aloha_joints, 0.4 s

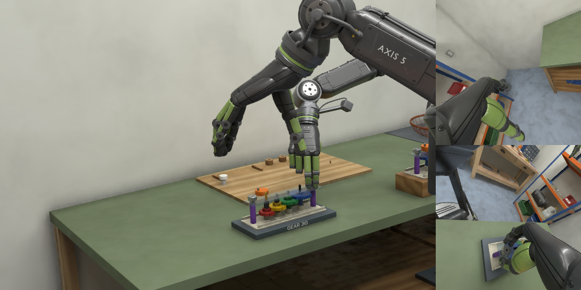R joints 96 62 -110 104 125 -59 -74, 399 -214 941, 1 0 -100, -18 98 0, 31, tips 15 24 125, 24 69 126, 7 70 125, -10 40 66, -22 40 59. L joints 60 112 -27 110 108 -82 9, 312 475 1224, 0 0 -100, -100 0 0, 96, tips 15 12 123, 21 -106 124, 4 -106 125, -13 -107 122, -28 -104 102. Torso joints 446. Base. Camera 6 1472 1517, 34 -90 -26, -94 -34 -6
[1.052, 1.954, -0.469, 1.919, 1.891, -1.423, 0.161, 1.00, 0.015, 0.012, 0.123, 0.021, -0.106, 0.124, 0.004, -0.106, 0.125, -0.013, -0.107, 0.122, -0.028, -0.104, 0.102, 1.668, 1.075, -1.920, 1.815, 2.188, -1.024, -1.283, 0.32, 0.015, 0.024, 0.125, 0.024, 0.069, 0.126, 0.007, 0.070, 0.125, -0.010, 0.040, 0.066, -0.022, 0.040, 0.059, 0.446, 0.000, 0.000, 0.000]

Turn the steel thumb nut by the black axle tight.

[1.056, 1.956, -0.476, 1.921, 1.891, -1.419, 0.160, 1.00, 0.015, 0.012, 0.123, 0.021, -0.106, 0.124, 0.004, -0.106, 0.125, -0.013, -0.107, 0.122, -0.028, -0.104, 0.102, 1.633, 0.916, -1.884, 1.649, 2.255, -1.324, -1.699, 0.32, 0.015, 0.024, 0.125, 0.023, 0.069, 0.126, 0.007, 0.070, 0.125, -0.010, 0.040, 0.065, -0.021, 0.039, 0.060, 0.448, 0.000, 0.000, 0.000]
